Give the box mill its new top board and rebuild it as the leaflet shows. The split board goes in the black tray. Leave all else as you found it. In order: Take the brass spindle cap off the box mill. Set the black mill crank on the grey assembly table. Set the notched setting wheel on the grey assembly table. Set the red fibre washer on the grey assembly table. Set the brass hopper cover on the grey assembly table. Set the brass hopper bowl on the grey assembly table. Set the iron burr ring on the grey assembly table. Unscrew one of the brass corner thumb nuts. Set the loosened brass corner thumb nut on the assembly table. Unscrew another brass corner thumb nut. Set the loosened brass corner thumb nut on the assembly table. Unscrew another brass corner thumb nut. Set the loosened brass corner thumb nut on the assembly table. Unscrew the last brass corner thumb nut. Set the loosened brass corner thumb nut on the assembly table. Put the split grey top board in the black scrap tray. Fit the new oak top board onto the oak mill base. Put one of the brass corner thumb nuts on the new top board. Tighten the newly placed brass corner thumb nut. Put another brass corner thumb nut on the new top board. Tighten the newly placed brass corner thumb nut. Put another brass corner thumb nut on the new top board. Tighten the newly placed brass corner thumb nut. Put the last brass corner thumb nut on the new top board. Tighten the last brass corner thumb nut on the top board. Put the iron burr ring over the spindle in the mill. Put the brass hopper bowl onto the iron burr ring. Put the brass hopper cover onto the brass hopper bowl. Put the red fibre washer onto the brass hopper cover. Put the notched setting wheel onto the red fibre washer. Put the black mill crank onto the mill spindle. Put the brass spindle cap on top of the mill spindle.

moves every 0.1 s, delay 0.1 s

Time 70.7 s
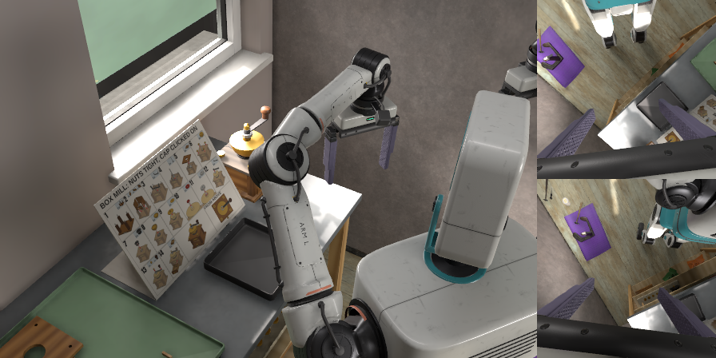C540 R639687495500600500406500465128e687645443 L558712503500600500406500465128e511658446

B500500421
B500500424
B500500427
B500500431
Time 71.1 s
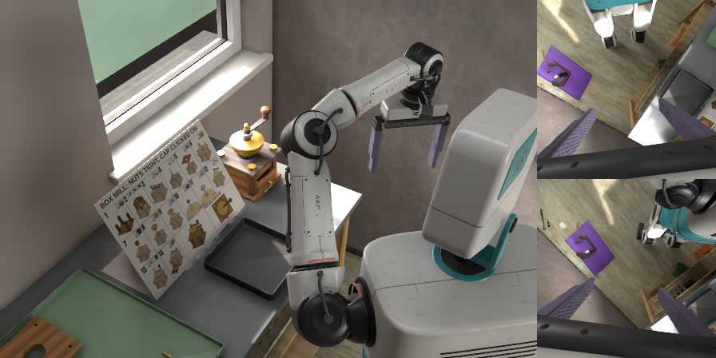C540 R659687482500600500401500485128e695645419 L581712507500600500401500485128e525658463

B500500437
B500500443
B500500449
L499500500 B500500455
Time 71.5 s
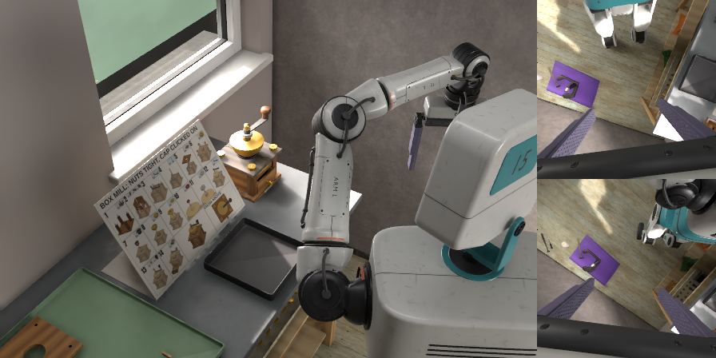C540 R676687465500600500400500508128e698645397 L606712506500600500400500508128e539658474

B500500462
B500500470
R499500501 B500500478
B500500486
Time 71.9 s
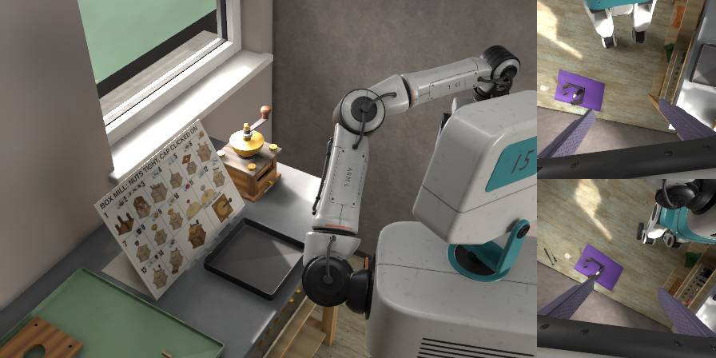C540 R683687454500600500402500519128e697645385 L618712503500600500402500519128e548658479

L499500501
hold
L499500500
hold
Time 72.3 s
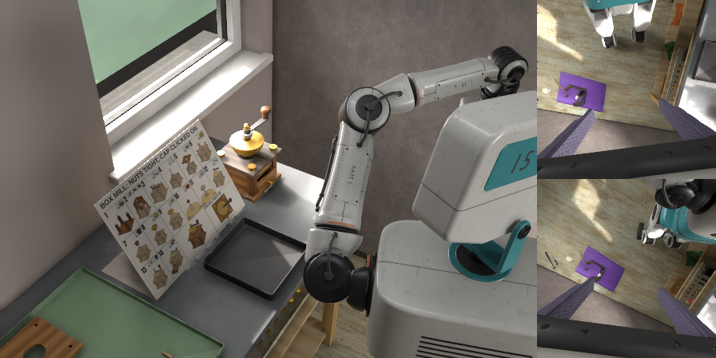C540 R685687452500600500402500522128e696645382 L621712502500600500402500522128e550658480

hold
L500500500
B505500500
B516500501
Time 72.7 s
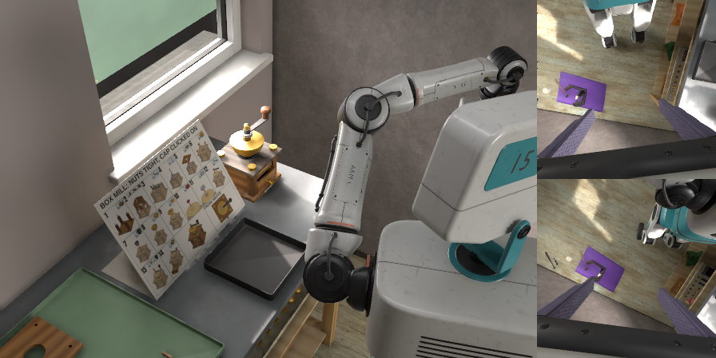C540 R685687452500600500402500522128e696645382 L621712502500600500402500522128e550657480

B529500501
B540500502
B549500502
B556500503
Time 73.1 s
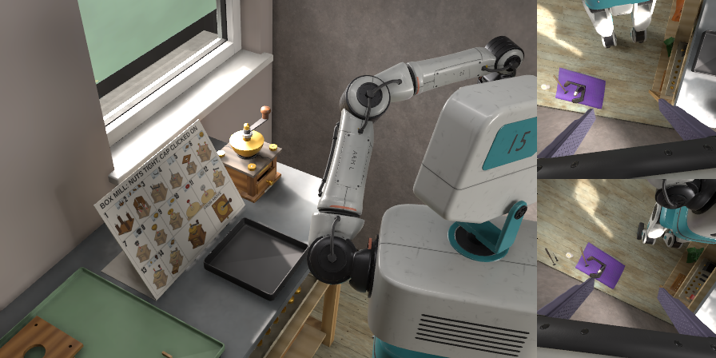C540 R687687466500600500402500521128e699645393 L623712516500600500402500521128e552657491

B561500503
B564500503
B565500502
B563500503
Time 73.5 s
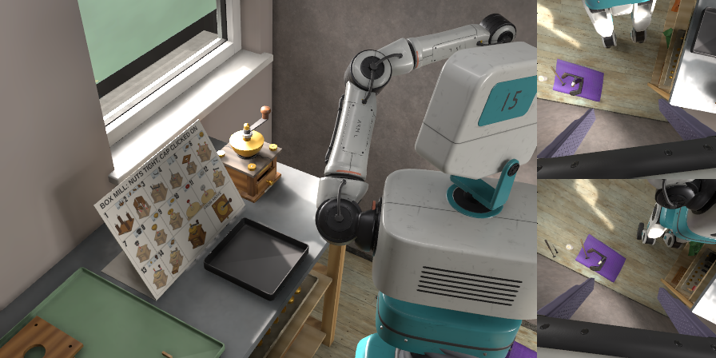C540 R693687493500600500402500520128e704645420 L628712543500600500402500520128e557657516

B558501503
B551501502
B542500502
B532500502
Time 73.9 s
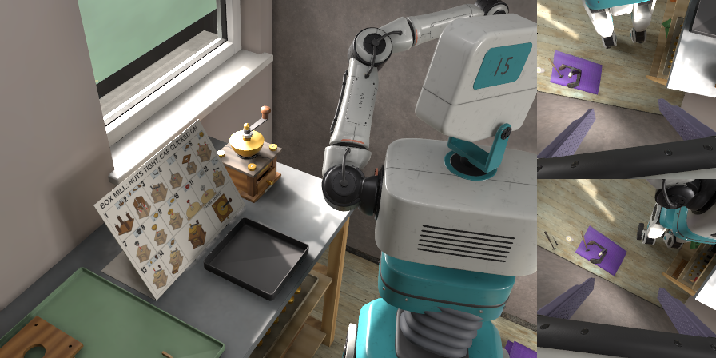C540 R697687518500600500402500520128e709645446 L632712567500600500402500520128e561658541

B521500501
B509500500
B502500503
B500500511
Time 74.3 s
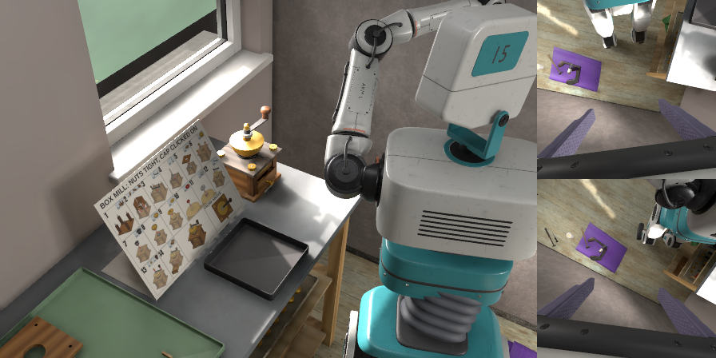C540 R698687526500600499402500519128e711645456 L633712575500600500402500519128e563658551

B502500520
B504500528
B506500536
R499500501 L499500500 B507500543
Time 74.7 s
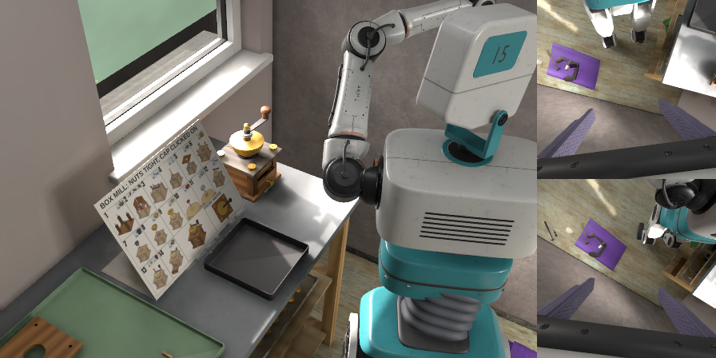C540 R695687531500600500401500514128e712645462 L628712576500600500401500514128e559658549

B508500550
B509500557
B510501563
L499500500 B510501568
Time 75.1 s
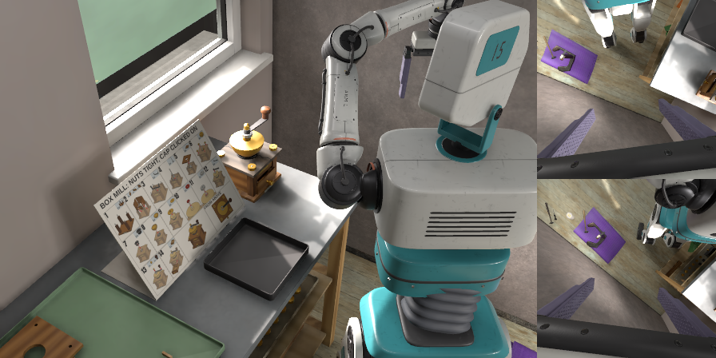C540 R683687550500600500400500497128e712644482 L609712583500600500400500497128e547657545

B510501572
B511501576
B512501579
B512501581
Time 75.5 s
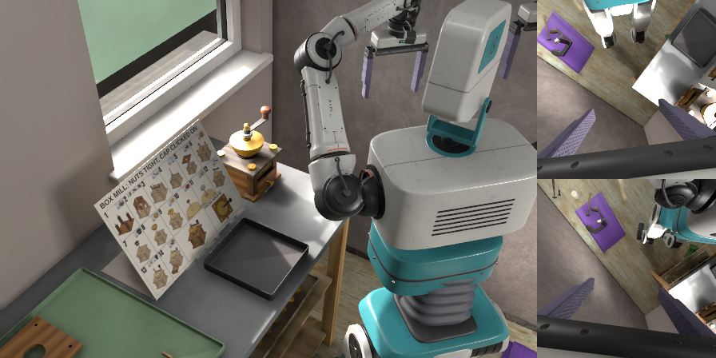C540 R663687570500600500403500475128e707644510 L583712585500600500403500475128e532657535

B512501582
B512501583
B511501582
R499500500 B511501580
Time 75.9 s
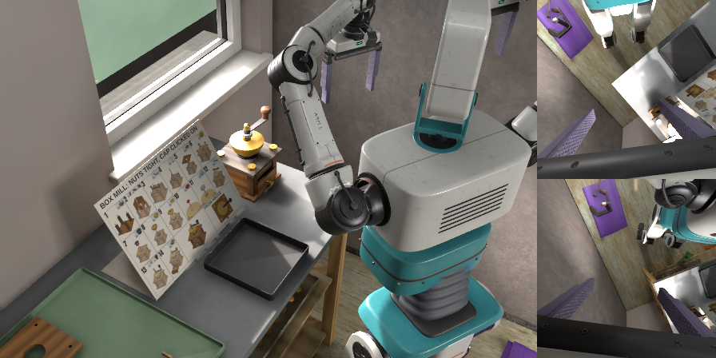C540 R636687587500600500413500451128e693644539 L555712582500600500413500451128e518657521

B511500578
R500500500 B511500575
B510501571
B510501566
